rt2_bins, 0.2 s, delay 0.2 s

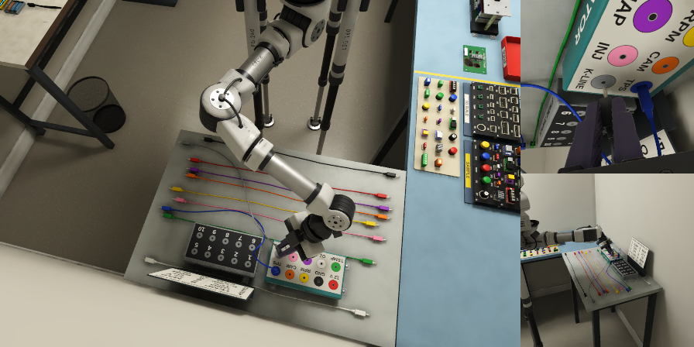R 816 -31 78, 27 -56 -79, 90 43 0, 11. Base. Camera 967 -36 952, -39 -7 -92, -6 100 -5

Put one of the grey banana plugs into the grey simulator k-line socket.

0 128 128 118 128 128 128 255 128 128 128
